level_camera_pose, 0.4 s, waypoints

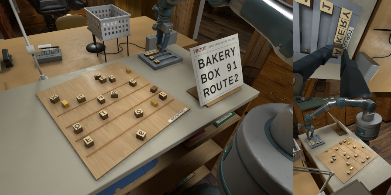R 91 449 999, -7 99 15, -54 -16 82, 26. Base. Camera 514, 2 66 75, 100 -3 0
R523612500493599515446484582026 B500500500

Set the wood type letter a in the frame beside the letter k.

R522612499494599515446485583018
